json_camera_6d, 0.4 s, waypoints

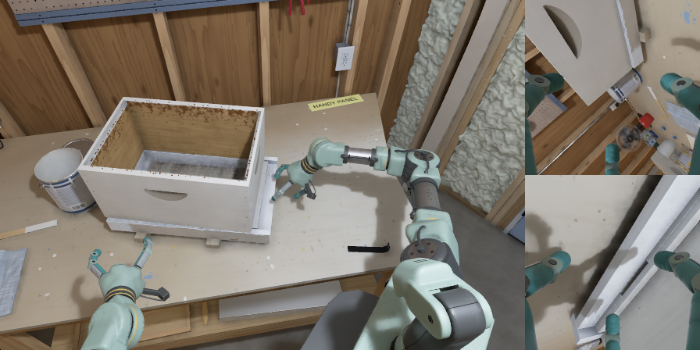R 74 52 1265, -50 52 69, -86 -41 -31, 98, tips 0 -58 147, 50 28 147, -49 29 147. L -331 205 857, -28 -30 91, 12 93 34, 113, tips 0 64 146, 56 -32 146, -56 -32 146. Camera 1080, -3 -66 -75
{"right": {"position": [0.074, 0.052, 1.265], "rotation": [-0.124, 0.749, -0.651, -0.858, -0.411, -0.309], "gripper": 0.098, "thumb": [0.000, -0.058, 0.147], "index": [0.050, 0.028, 0.147], "middle": [-0.049, 0.029, 0.147]}, "left": {"position": [-0.331, 0.205, 0.857], "rotation": [0.952, -0.208, 0.225, 0.122, 0.931, 0.343], "gripper": 0.113, "thumb": [0.000, 0.064, 0.146], "index": [0.056, -0.032, 0.146], "middle": [-0.056, -0.032, 0.146]}}

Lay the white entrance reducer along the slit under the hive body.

{"right": {"position": [0.156, -0.011, 1.231], "rotation": [-0.126, 0.747, -0.652, -0.743, -0.506, -0.437], "gripper": 0.100, "thumb": [0.000, -0.058, 0.147], "index": [0.050, 0.029, 0.147], "middle": [-0.050, 0.029, 0.147]}, "left": {"position": [-0.330, 0.204, 0.856], "rotation": [0.952, -0.208, 0.226, 0.123, 0.931, 0.343], "gripper": 0.112, "thumb": [0.000, 0.064, 0.146], "index": [0.055, -0.032, 0.146], "middle": [-0.057, -0.032, 0.146]}}
